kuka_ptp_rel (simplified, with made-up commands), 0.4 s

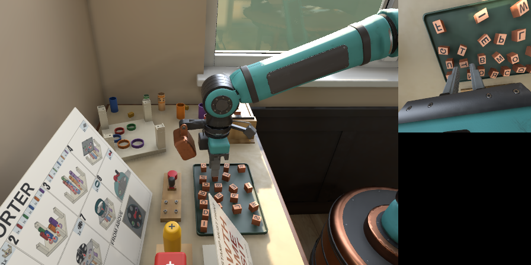R joints 0 14 99 0 67 -4, 776 -6 47, 0 0 -100, -6 100 0, 24. Camera 871 588 572, -7 -82 -56, -100 6 3

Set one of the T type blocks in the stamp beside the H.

PTP_REL {A1 0.05, A2 0.51, A3 1.09, A4 0.00, A5 -1.59, A6 -0.05}
